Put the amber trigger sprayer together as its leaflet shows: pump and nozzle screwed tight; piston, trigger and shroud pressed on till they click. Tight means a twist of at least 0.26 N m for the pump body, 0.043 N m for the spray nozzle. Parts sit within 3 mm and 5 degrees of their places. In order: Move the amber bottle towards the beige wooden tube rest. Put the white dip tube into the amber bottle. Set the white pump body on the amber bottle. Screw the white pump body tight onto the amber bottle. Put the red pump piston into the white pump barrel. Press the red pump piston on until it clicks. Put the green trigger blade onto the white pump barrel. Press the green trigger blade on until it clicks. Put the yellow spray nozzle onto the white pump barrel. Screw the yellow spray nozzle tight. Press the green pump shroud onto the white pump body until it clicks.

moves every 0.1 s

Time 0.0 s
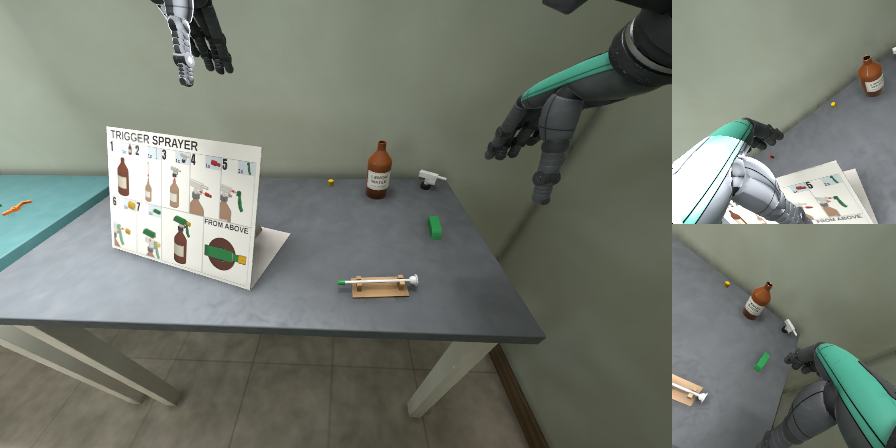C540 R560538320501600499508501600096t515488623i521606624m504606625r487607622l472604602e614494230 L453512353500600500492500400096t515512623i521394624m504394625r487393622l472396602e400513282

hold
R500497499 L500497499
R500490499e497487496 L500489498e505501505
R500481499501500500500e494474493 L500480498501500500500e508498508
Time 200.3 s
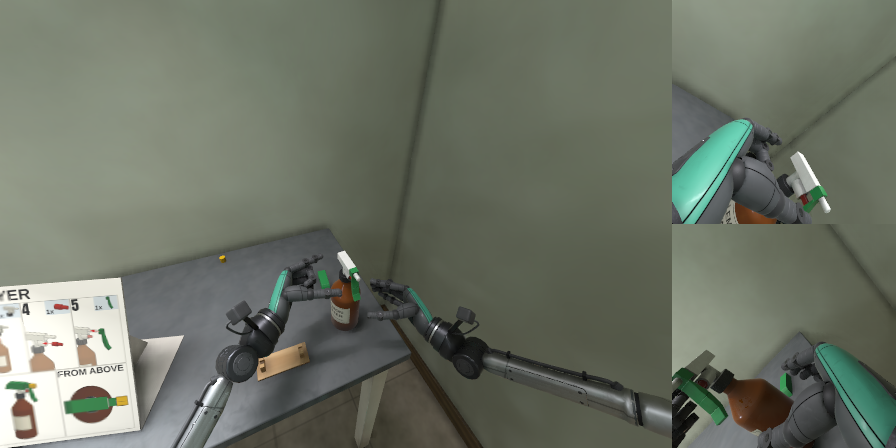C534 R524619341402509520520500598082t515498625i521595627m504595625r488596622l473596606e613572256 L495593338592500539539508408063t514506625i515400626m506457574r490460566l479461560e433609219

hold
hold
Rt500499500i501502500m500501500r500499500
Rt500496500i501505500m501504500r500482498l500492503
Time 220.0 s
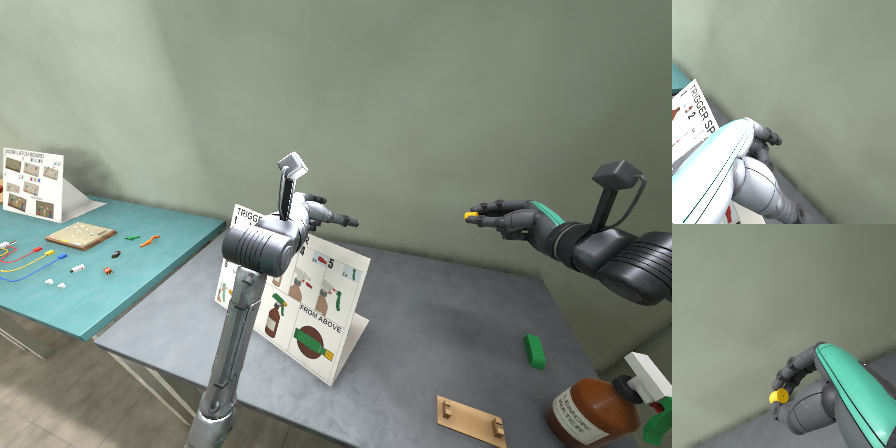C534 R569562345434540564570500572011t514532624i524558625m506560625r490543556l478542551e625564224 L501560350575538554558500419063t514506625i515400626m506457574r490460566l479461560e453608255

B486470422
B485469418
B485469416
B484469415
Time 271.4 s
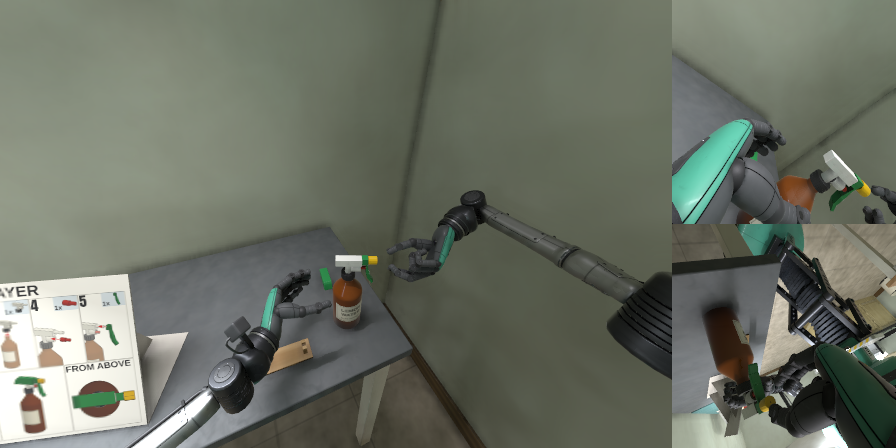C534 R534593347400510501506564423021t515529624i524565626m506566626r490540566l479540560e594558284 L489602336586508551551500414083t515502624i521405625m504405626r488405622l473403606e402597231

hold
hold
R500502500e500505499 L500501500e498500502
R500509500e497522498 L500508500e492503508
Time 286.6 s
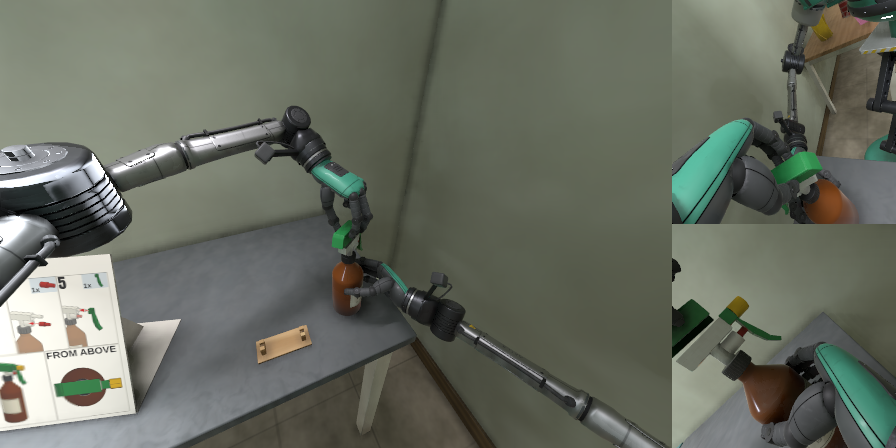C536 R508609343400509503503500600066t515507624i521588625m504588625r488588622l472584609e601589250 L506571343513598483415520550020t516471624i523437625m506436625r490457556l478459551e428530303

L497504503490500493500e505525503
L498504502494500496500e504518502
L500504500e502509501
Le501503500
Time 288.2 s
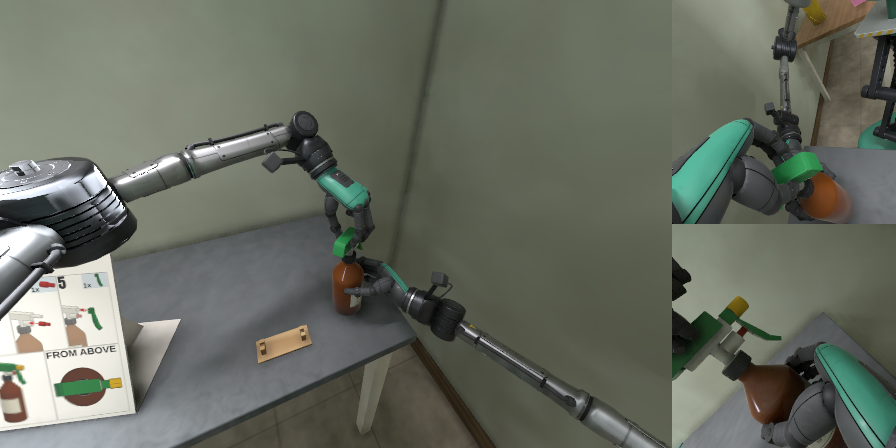C536 R508609343400509503503500600066t515507624i521587625m504588625r488588622l472584609e602589250 L507575342505600493414508551020t515472624i523437625m507436625r490457556l478459551e427534303

L501505501501500499500
L501505501
L501503501
hold
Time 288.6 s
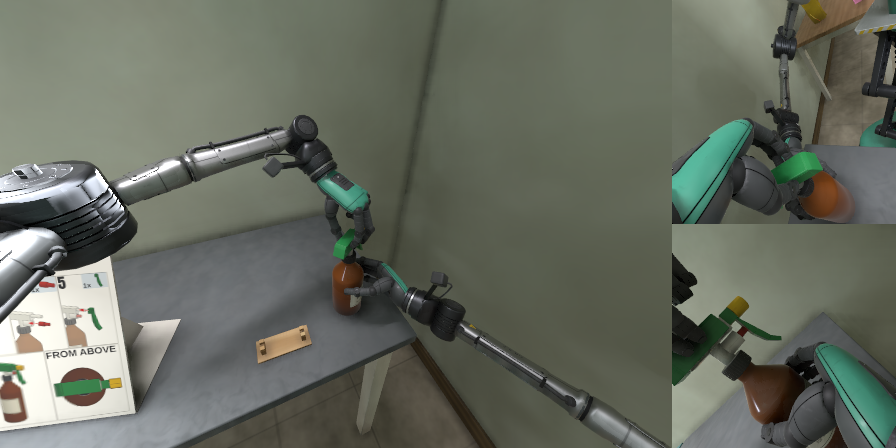C536 R508609343400509503503500600066t515507624i521587625m504588625r488588622l472584609e602589250 L507577342505600493414508551020t515472624i523437625m507436625r490457556l478459551e427535303

hold
Rt500541491l501498500 L500501501
Lt503468487i498519492m499513494
L501503501t503467486i498520492m499514494
L501503500i497520492
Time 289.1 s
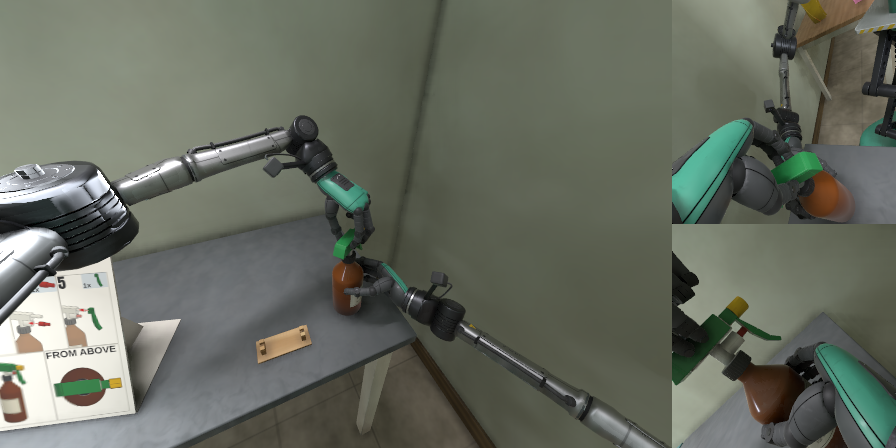C536 R508609343400509503503500600066t515507624i521587625m504588625r488588622l472584609e602589250 L507577343505600493414508551020t515471624i525437625m507436625r490457556l478459551e427535303

L500504500
L500505500
L500507500
L500508501
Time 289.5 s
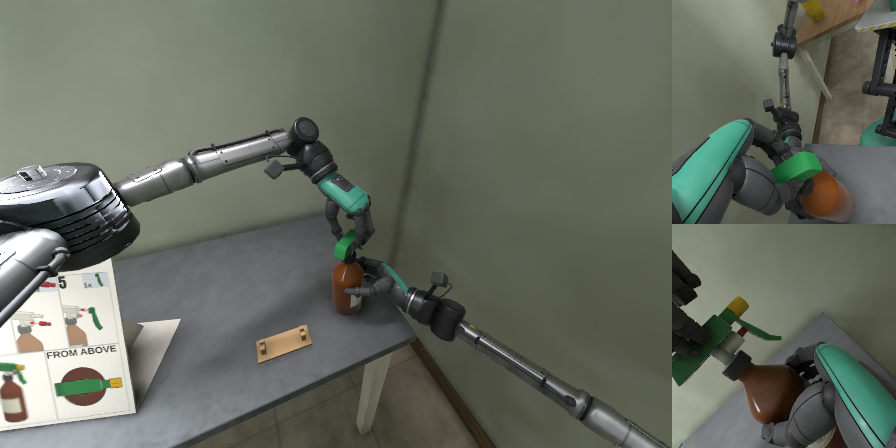C536 R508609343400509503503500600066t515507624i521587625m504588625r488588622l472584609e602589250 L507578343506600493414508551020t515471624i524437625m507436625r490457556l478459551e427535303

L500510501e500501500
L500511501
L500512500t504466485i497518493m499515493
L500514501
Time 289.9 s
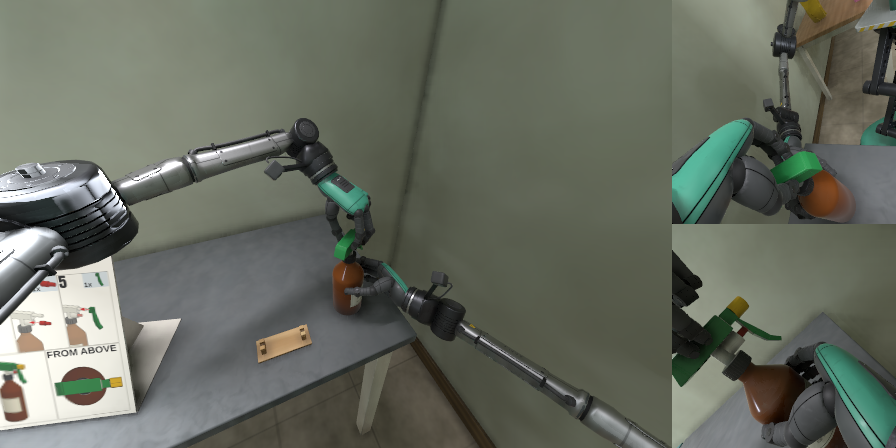C536 R508609343400509503503500600066t515507624i521588625m504588625r488588622l472584609e602589250 L508578343506600494415508551020t515471624i523437625m507436624r490457556l478459551e427535304

hold
hold
L500509501
L500505501
Rl499499500 L500503501
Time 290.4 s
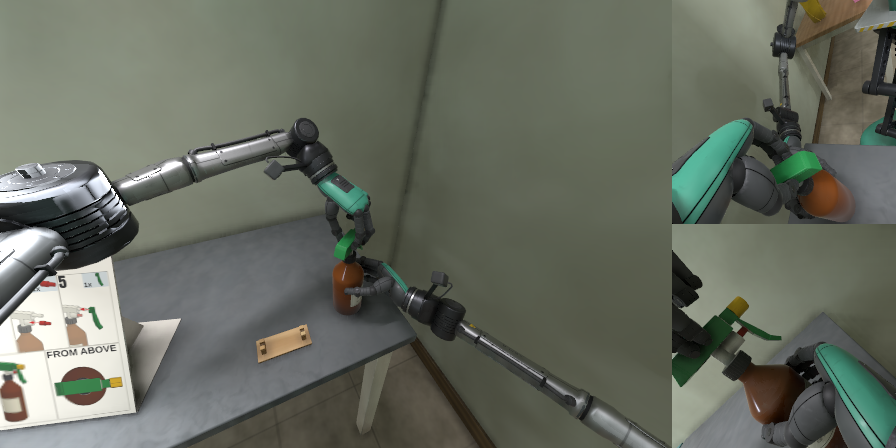C536 R508609343400509503503500600066t515507624i521588625m504588625r488588622l472584609e602589250 L507578343506600493415508551020t515470623i523436625m507436624r490457556l478459551e427535303

L500501500
L500501500
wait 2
Lt502482495i499510497m499508497
Lt500501500i500501500m500501500
Li500499500m500499500
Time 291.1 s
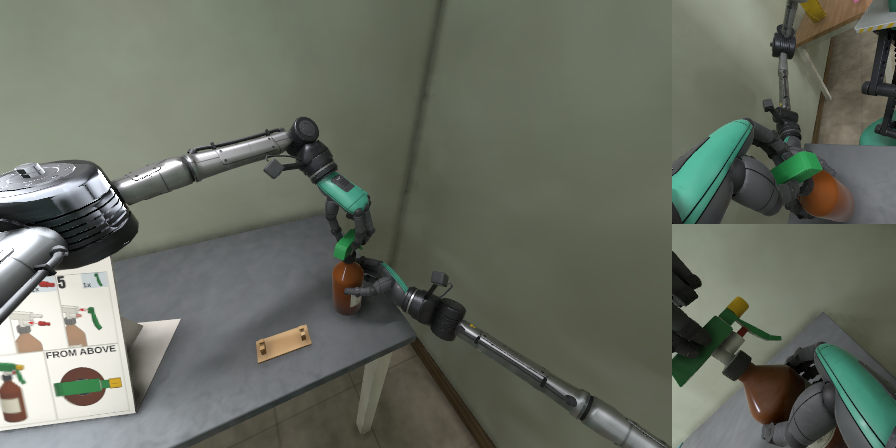C536 R508609343400509503503500600066t515507624i521587625m504588625r488588622l471584609e602589250 L507578343505600493415508551023t515472624i523435626m507435625r490457556l478459551e427535303

Lt500501500i500498500m500499500
Lt500501500i500498500m500498500
Lt500502500i500498500m500497500
Rt501541491l501500500 Lt500508500i500492500m500491500r500501504l500500502
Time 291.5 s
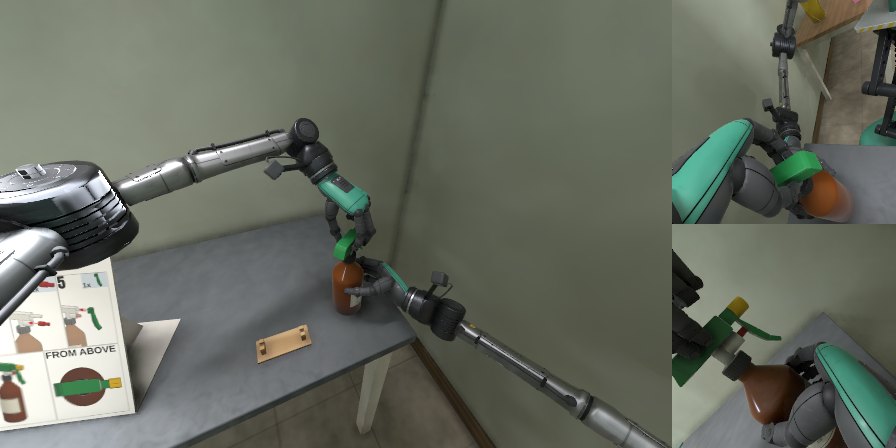C536 R508609343400509503503500600066t515507624i521587625m504588625r488588622l471584609e602589250 L507578343505600493415508551028t515475624i523432626m507432625r490457556l478459551e427535303

Lt500509500i500492500l500501503
Lt500506500r500503504l501502506
Rl500498501 Lr500501505
Rt500521498i500488500m500494499r500497500l500499500 L500494500t500500501i501499500r500501505l500500503
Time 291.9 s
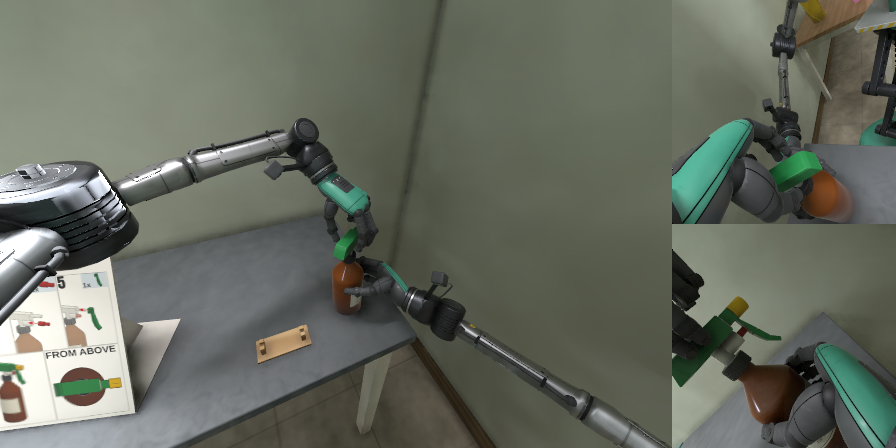C536 R508609343400509503503500600066t515507624i521588625m504588625r488588622l472584609e602589250 L507578343506600493415508551042t515482624i523425626m507425625r490460563l479461557e427535303

Rt500501500i500500501m500499500r500499500l500500499 L500486500r500500504l500500502
Rt500499500i500501500m500501500r500501500l500502500 L500474500m499500500l500500502
Rt500499500i500502500m500502500r500502500l500503500 L500465500e504484500
Rt500499500i500502500m500502500r500503500 L501462500e506481500
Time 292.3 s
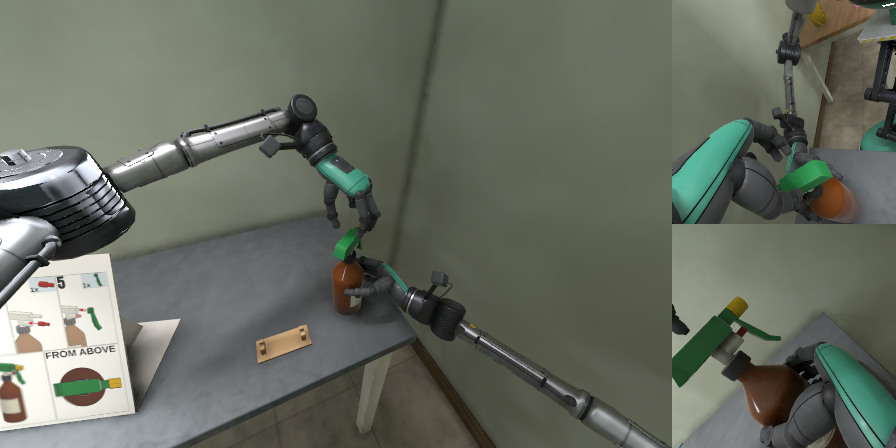C536 R508609343400509503503500600071t515504624i521590626m504590625r488590622l472586609e602589250 L507567343506600493414508551042t515482625i524425626m506425625r490460566l478461559e428531303

Rt500499500i500503500m500503500r500503500l500503500 L501466499e505483499
R506499500t500492500i500507500m500508500r500508500l500508499 L500472499
R516498499t500492500i500507500m500508500r500508500l500508498 L499479500
R529497499t500495500i500504500m500504500r500504500 L500486500
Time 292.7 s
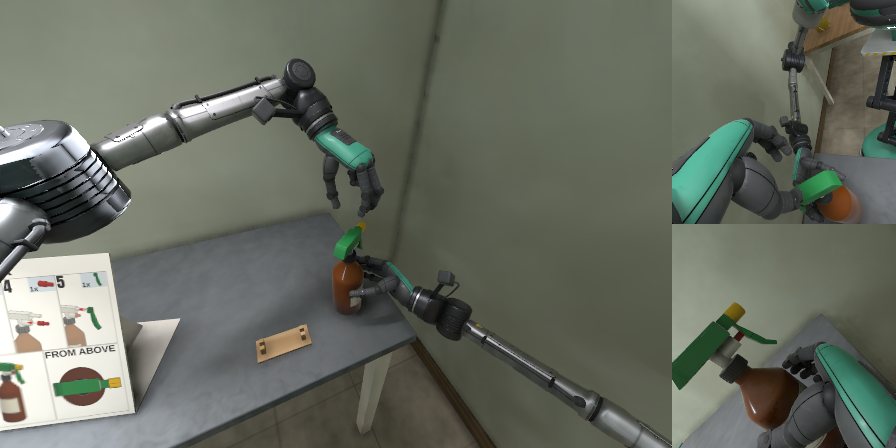C536 R512608342400509503503500600086t515496624i521598626m504598626r487598622l472595607e603588249 L507556343506600493414508551042t515482625i524425626m506425625r490460566l478460559e430525302

R541497499t500499500i500499500m500499500r500499500l500503499
R545497498t500501500r500499500l500502499e516489485
R540497498m500499500
R531497499t500501500
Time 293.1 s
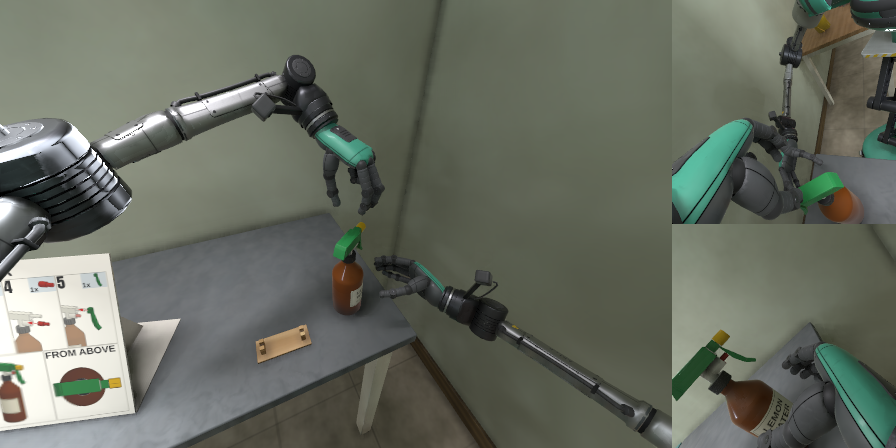C536 R529607342400509503503501600084t515497624i521596626m504596626r488597622l472596607e609583243 L507555343506600493414508551042t515482625i524425626m506425625r490460566l478460559e430525303

R523498500
R515499500
hold
hold
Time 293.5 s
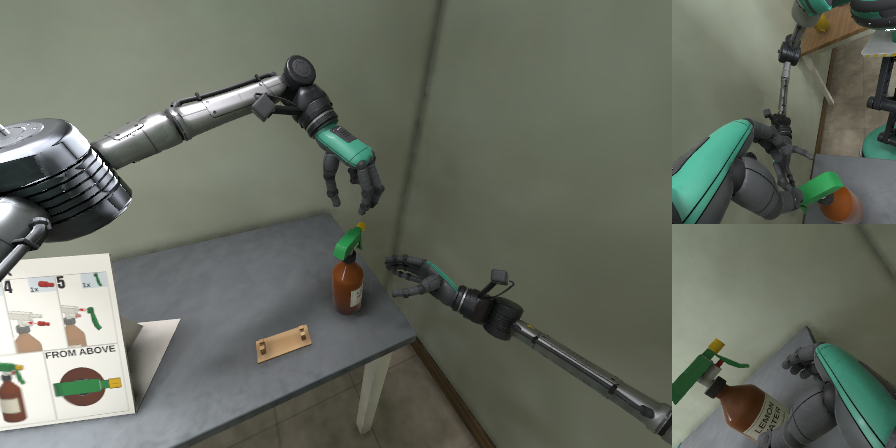C536 R534607342400509503503501600084t515497624i521596626m504596626r488597622l473596607e612581242 L507555343506600493414508551042t515482625i524425626m506425625r490460566l478460559e430525302

hold
hold
R500499500
hold
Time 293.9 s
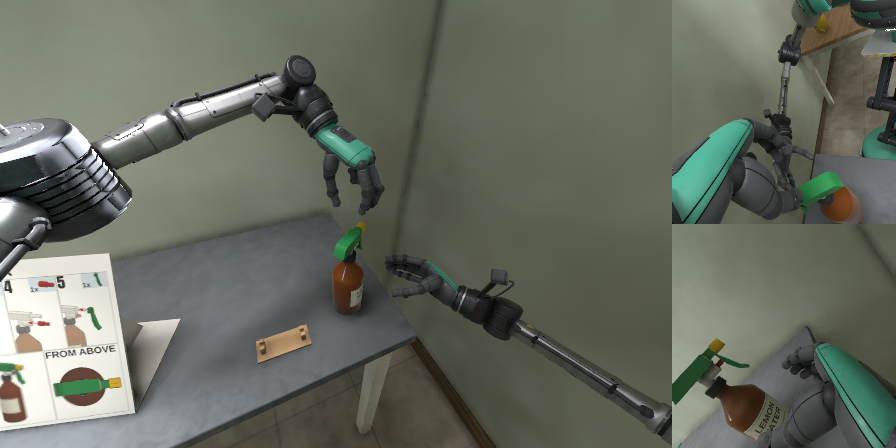C536 R534607342400509503503501600084t515497624i521596626m504596626r488597622l473596607e612581242 L507555343506600493414508551042t515482625i524425626m506425625r490460566l478460559e430525303

hold
hold
hold
hold
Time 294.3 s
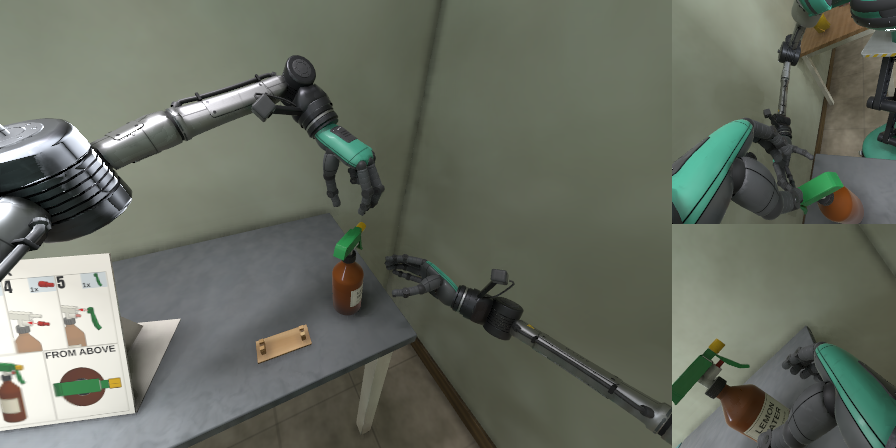C536 R534607342400509503503501600084t515497624i521596626m504596626r488597622l473596607e612581242 L507555343505600493415508551042t515482625i524425626m506425625r490460566l478460559e430525303

done
